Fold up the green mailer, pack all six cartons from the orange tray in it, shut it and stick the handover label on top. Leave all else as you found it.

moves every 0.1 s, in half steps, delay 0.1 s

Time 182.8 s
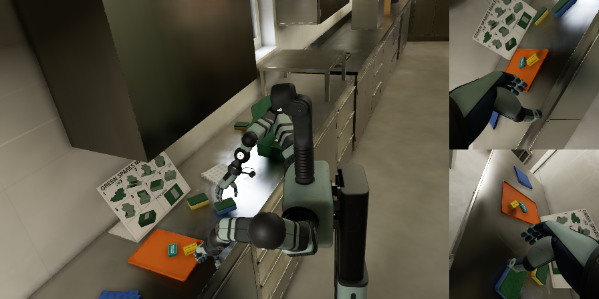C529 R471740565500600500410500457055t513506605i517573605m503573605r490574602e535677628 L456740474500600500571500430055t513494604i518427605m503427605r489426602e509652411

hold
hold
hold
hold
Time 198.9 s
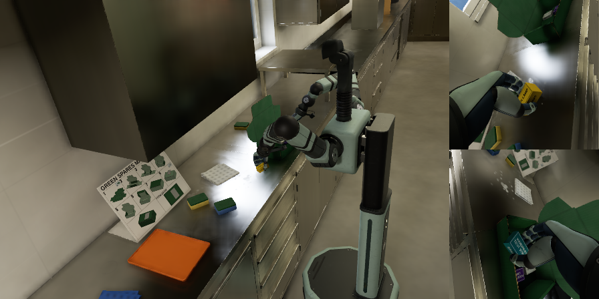C529 R566740704500600500400500495031t513517604i517561605m503561605r489560602e646678733 L516740626500600500538500408024t513479604i517442605m504443606r489444602e537652542

B489447475
B490450477
B491454479
B493460482
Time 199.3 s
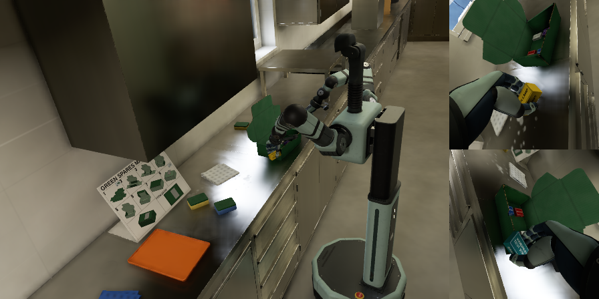C529 R589740725500600500400500502031t513517604i517561605m503561605r489560602e672678749 L534740651500600500531500405024t513479604i517442605m504443606r489444602e549652566

B494466484
B495471486
B496476489
B497482492
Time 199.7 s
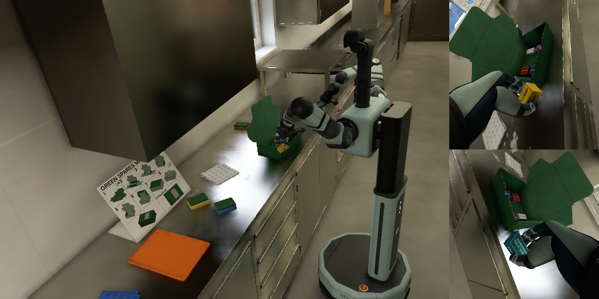C529 R604740737500600500400500507031t513517604i517561605m503561605r489560602e690678758 L546740666500600500527500404024t513479604i517442605m504443606r489444602e557652582

Li500504499m500506497r500502500 B497488495
B499494497
hold
hold
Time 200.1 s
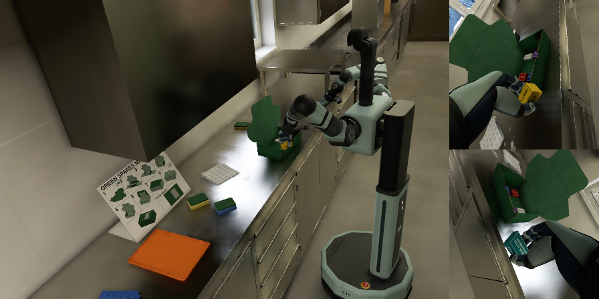C529 R610740741500600500400500508031t513517604i517561605m503561605r489560602e696678761 L550739670500600500525500403024t513479604i518442605m504444605r489445603e561652587

hold
hold
hold
R466500489502484501500
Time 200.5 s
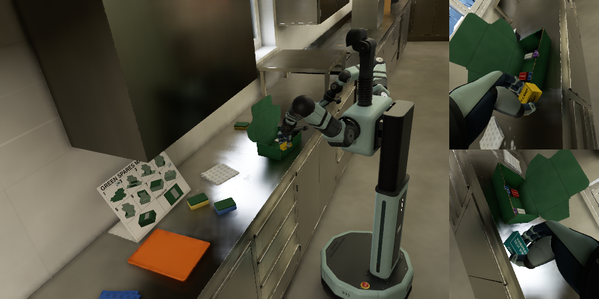C529 R609740741500600500400500508031t513517604i517561605m503561605r489560602e696678761 L549740670500600500526500403024t513479604i518442605m504444605r489445603e561652588

R425504477507468502500
R408506474507462504500
R410504473507464504500t500514498i500492499r501499500
R414502474507464504500t500516497m500495499 Lm500505498r501503499
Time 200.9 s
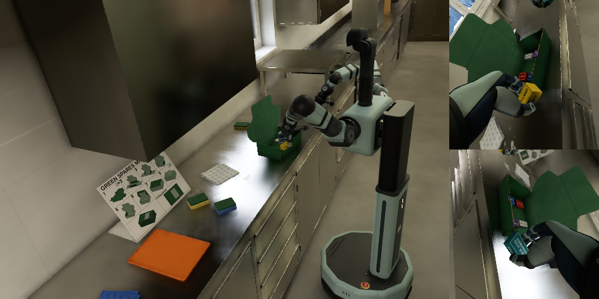C529 R593741737498600504401499486031t513517604i517561605m503561605r489560602e683673762 L549740670500600500526500403024t513479604i518442605m504444605r489445603e561652588

R416502474505462505500t500517496i500490498
R416504475506462507500r500498500
R414504476508464506500m501494498
R413504477507464504500e412510483
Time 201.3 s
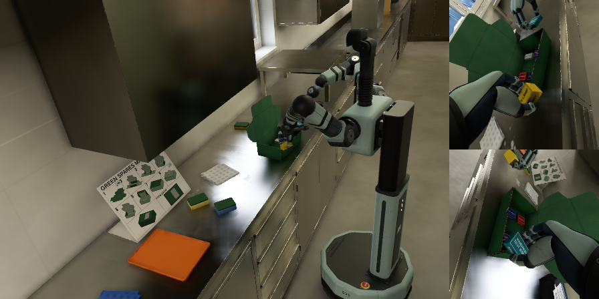C529 R574742732493599509409498458031t513518605i517561605m503561605r490560602e663671760 L550740670500600500526500403024t513479604i518442605m503444605r490445602e561652587

R412504475507462504500
R414506474507462504500
R417504477507464504500
R417504477507464504500
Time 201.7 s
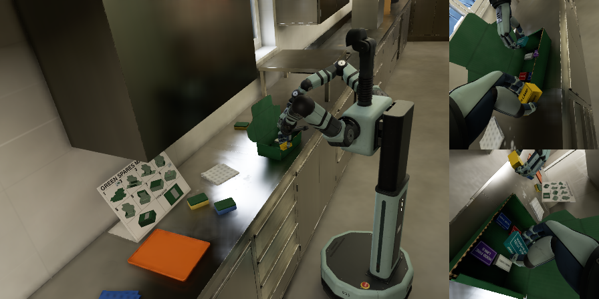C529 R553744727488599512425499434031t513517605i517561605m503561605r490560602e643673754 L549740670500600500526500403024t513479604i518442605m503444605r490445602e561652588

R419510479505466505500
R444544493503480503500
R469582509
R491596513
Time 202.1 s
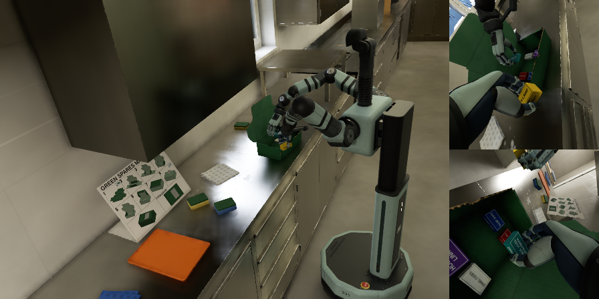C529 R538751724484598512440500420031t513517605i517561605m503561605r490560602e626678745 L549740669500600500526500403024t513479604i518442605m503444605r490445602e561652587

R502590506
R504566501t501514497i500492498m500495498e489550505
R504534499t501512498i500493499m500496499
R504514499501500502500
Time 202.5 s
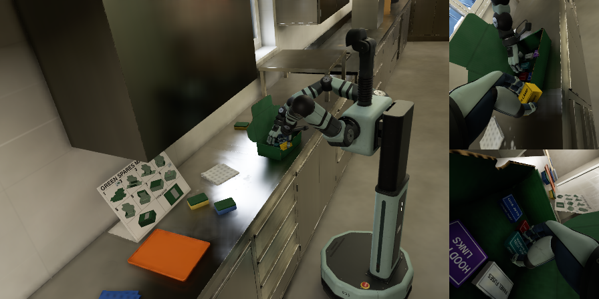C529 R537768725484598512439500421031t513517605i518561605m503561605r490560602e622690745 L549740670500600500526500403024t513479604i518442605m503444605r490445602e561652587

hold
Rt500514497i500493498 Lm500504499r500502499
Rt500516496i500492498m500496499
Rt500513497i500493498m500497499
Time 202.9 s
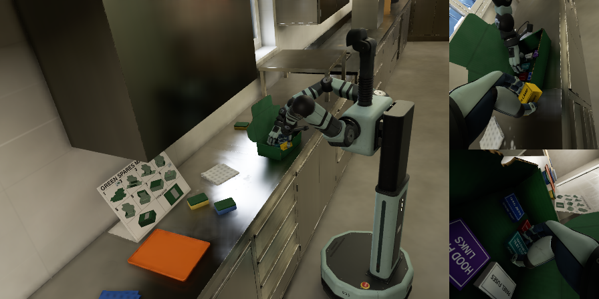C529 R537769725483598512439499420031t513517605i518560605m503560605r490559602e622691746 L550740670500600500526500403024t513479604i518442605m503443605r490445602e561652587

Rt500504500i500498500m500499500r500499500
Rt500499500i500501500m500501500r500501500
hold
Rt500500499i500501500m500502500r500502500
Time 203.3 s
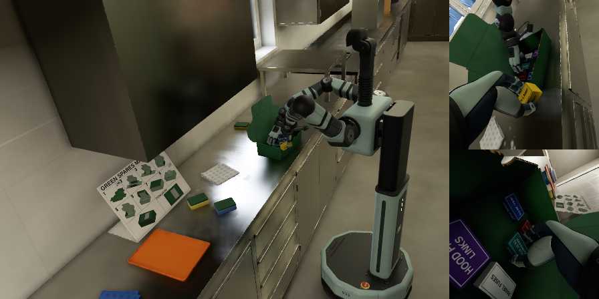C529 R537769725483598512439499420034t513515605i518561605m503560605r490560602e622691746 L549740670500600500526500403024t513479604i518442605m503443605r490445602e561652587

Rt500500499i500502500r500502500
Rt500498500i500503500m500505500r500504500
Rt500496500i500505500m500508501r500506500
Rm500509501
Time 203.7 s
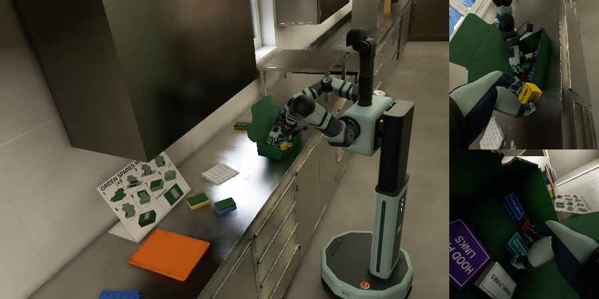C529 R537769725483598512439499420037t513513604i518564605m503562604r490563602e622691746 L549740670500600500526500403024t513479604i518442605m503443605r490445602e561652587

Rt500498500m500509501
R504496499t499500500m501507501 Lr500501500
R504476499t500501500
R504450499m501500500
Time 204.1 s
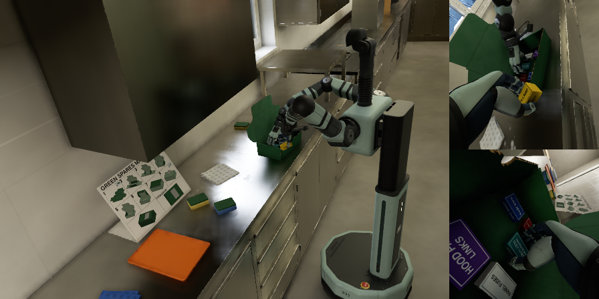C529 R537768725483598512439500420046t513511604i518567605m503571605r490567602e622691746 L549740670500600500526500403024t513479604i518442605m503443605r490444602e561652587

R507422496m500496500
R514404492 L505498503500502500500
R523406485 L506500523501514504500
R532422487499502498500t500498500i500502500m500501500r500503500 L508502545502528508500
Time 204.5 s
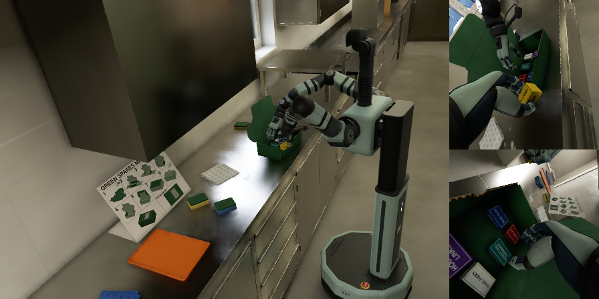C529 R539751724483598513439500421044t513512604i518567605m504568606r490567602e625681746 L549740670500600500524500403024t513479604i518442605m503443605r490444602e561652588

R554452502497516497500t500494500i500506500m500505500r500506500 L509504556500534508500
R578482520493532498500r500506500e573484546 L510504557500534508500
R590494527491536498500e585494551 L510504557502534508500
R594494526493538496500e585494543 L512504557504534507500
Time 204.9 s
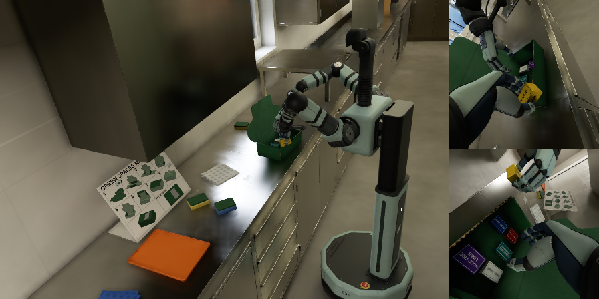C529 R552743725487598512427498431053t513507604i518572605m504572606r490572602e637673751 L550741682494600501499501400024t513479604i518442605m503443605r490444602e556651598

R589494523493536496500 L511502553504534507500
R587494522493536496500 L508502552502534508500r500502499
R587496523493536496500 L508504552502532508500t500488497i500505499
R590496525493538496500 L509504554502532508500
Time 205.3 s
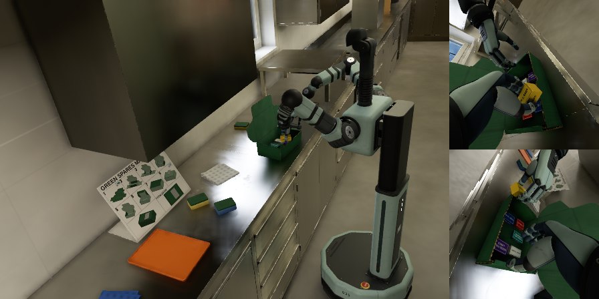C529 R571741730492599509411497454054t513506604i518573605m504573606r490573602e657672759 L552742695489599505473502404024t513479604i518442605m503443605r489444602e553653610

R590494527493538496500 L509504554502534508500t500489497i500504499
R590494525493538496500 L509504554502534508500t500487497i500505499m500505499
R589496523493536496500 L506504552502534508500t500485496i500506499
R587496523493536496500 L505510548504532507500t500484495i500507498m501506498
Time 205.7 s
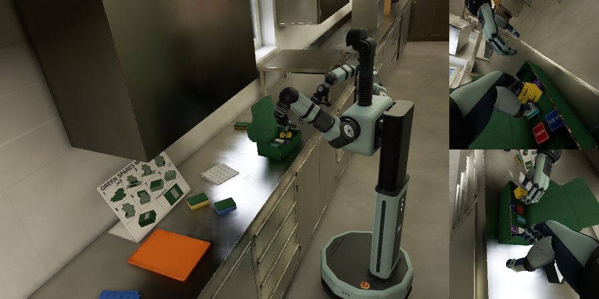C529 R591741736496600505402497482054t513506604i518573605m504573606r490573602e677672762 L553743707485598510449501414024t513478604i518442605m503443605r489444602e552655623

R588496525493538496500 L497546534503518503500
R583496523495536495500 L487582520501506502500
R547496512497520497500 L488596508
R515498502 L496592499t499489498i500504500m500505499
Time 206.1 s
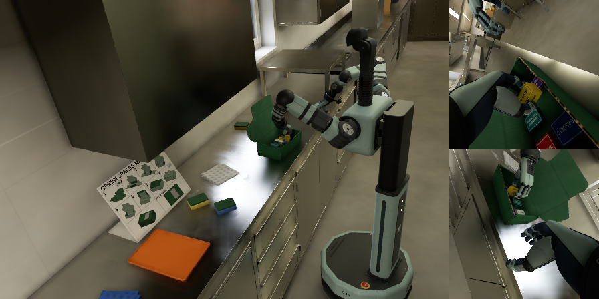C529 R610740741499600500400499508054t513506604i518573605m504573606r490573602e696678760 L552755715483598512439500421023t513478604i518442605m504443605r489444602e549662634

L499566496
L499536496
L501516496t499489497i500505499r500501500
Lm500505498
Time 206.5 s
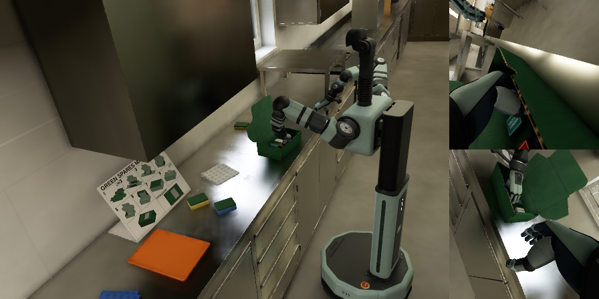C529 R610740741500600500400500509054t513506604i518573605m504573606r490573602e698679760 L551768715483598513439500421024t513479605i518442605m504443606r489444602e545671640

Lt500488496
Lt500488497i500504499r500502499
hold
Lt500486496i500505498
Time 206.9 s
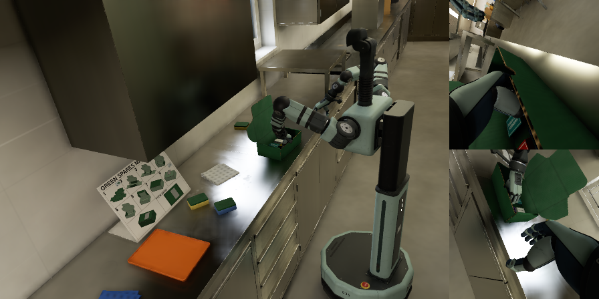C529 R610740741500600500400500509054t513506604i518573605m504573606r490573602e698678760 L552768715483598513439500421024t513479604i518442605m503443605r489444602e545671640

R499498496 Lt500484495i499506498m500506498
R496498495 Lt500486496m500505498
Lt500489497i500504499r500501500
hold
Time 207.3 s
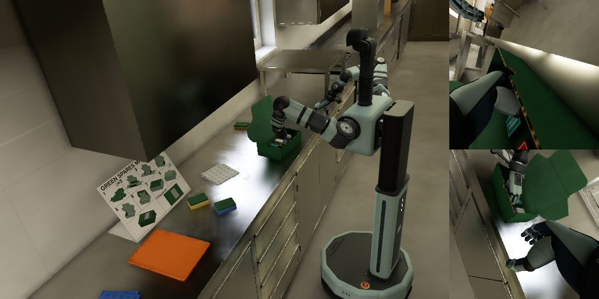C529 R610740741500600500400500509054t513506604i518573605m504573606r490573602e698678760 L552768714483598513439500421023t513478604i517442605m503443605r489444602e545671640

hold
Lt500494499i500502500m500503500r500501500
Lt500499500i499500500m500501500r500501500
Lt500501500m500499500r500499500
Li500499500
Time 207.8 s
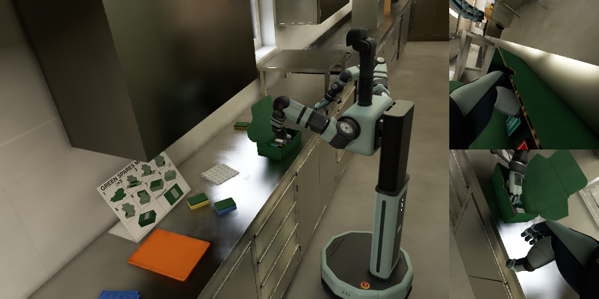C529 R610740741500600500400500509054t513506604i518573605m504573606r490573602e698678760 L551768714483598513439500420025t513479604i518441605m503443606r489444602e545671640

Lt500500499i500499500m500499500r500498500
Lt500501500i500498500m500498500r500498500
Lt500505500i500494500m500495500r500495500
Lt500506500i500492500m500494499r500493500
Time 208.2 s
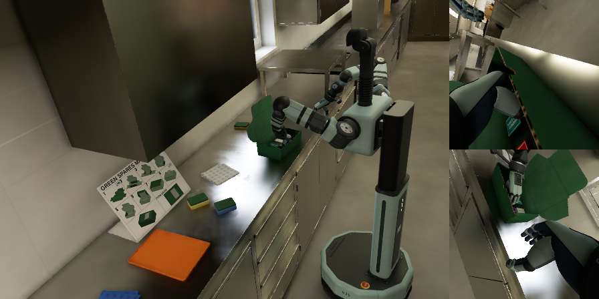C529 R610740741500600500400500509054t513506604i518573605m504573606r490573602e698678760 L551768714483598513439500420027t513481604i517440605m503441605r489442602e545671640

Lt500504500i501492500m500496500
Li501493500
L501486498e498498492
L501462498i500497501
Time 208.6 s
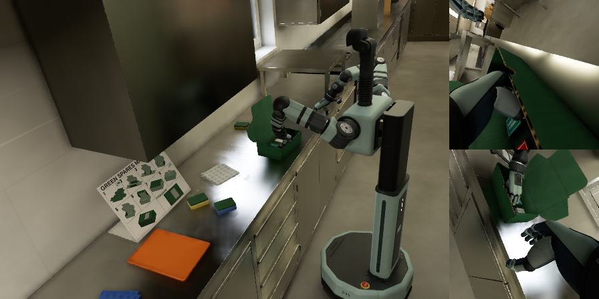C529 R610740741500600500400500509054t513506604i518573605m504573606r490573602e698678760 L551768715483598513439500420039t513486604i518432605m503436605r489436602e545671640

L503436495i500502501
L508414492i500505501
L513404486i500506500
L522412481
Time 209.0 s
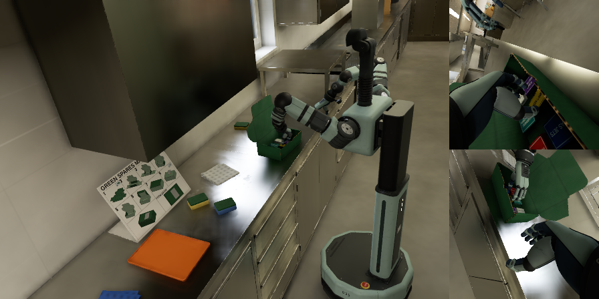C529 R609740741500600500400500509054t513506604i518573605m504573606r490573602e698678760 L552755714483598513439500421039t513486604i518432606m503436605r489435602e548663635

L519436472499492498500t500505501i500497500m500495500r501495500
L505470457498478494500t500508500i500493500m500492500r501492500
L494492448498470492500t500508500i500492500m500492500r500492500
L491496446498466492500r500495500
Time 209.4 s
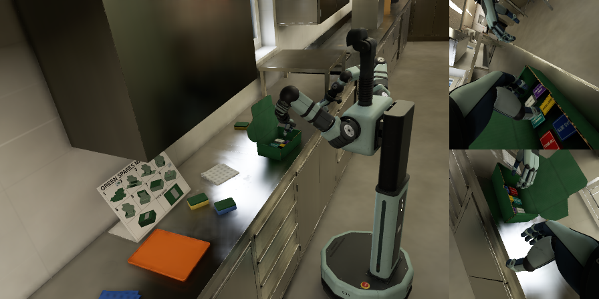C529 R610740741499600500400500509054t513506604i518573605m504573606r490573602e698678760 L556742708484598511446501416045t512489605i518432606m503432605r490431602e552654625

L491496446498466492500
L493496446498466492500e500498446
L493496446498466492500
L494496448498468492500
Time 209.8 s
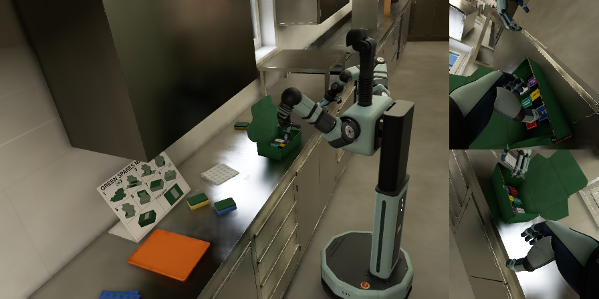C529 R610740741500600500400500509054t513506604i518573605m504573606r490573602e697678760 L554741696488599506469502405054t512494604i518427606m503428605r490427602e553653613

L493496446498466492500
L493496446498466494500
L492496448498466494500
L491496446498466492500
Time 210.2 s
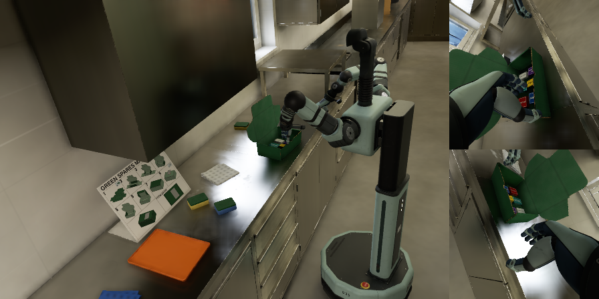C529 R609740741500600500400500509054t513506604i518573605m504573606r490573602e697678760 L552741685493600503495502400055t512494604i518427606m503428605r490427602e555652601

L493496446498468492500
L493496446498466492500
L495496458498474494500
L499498480499488498500
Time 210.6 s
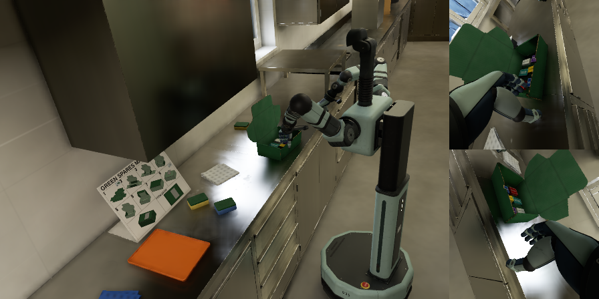C529 R609740741500600500400500509054t513506604i518573605m504573606r490573602e697678760 L551740673499600500521501402055t512494604i518427606m503428605r490427602e559652591

L501498496
hold
hold
hold
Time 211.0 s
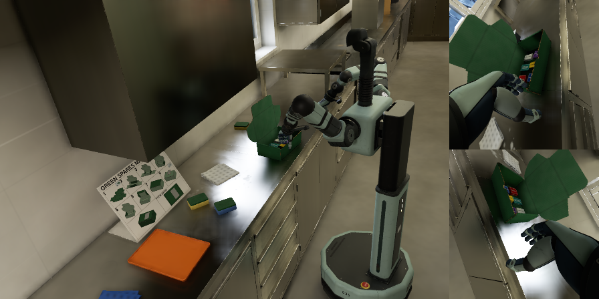C529 R609740741500600500400500509054t513506604i518573605m504573606r490573602e697678760 L550740671500600500526500403055t512494604i518427606m503428605r490427602e560652589

hold
L501498496
L499498496
hold
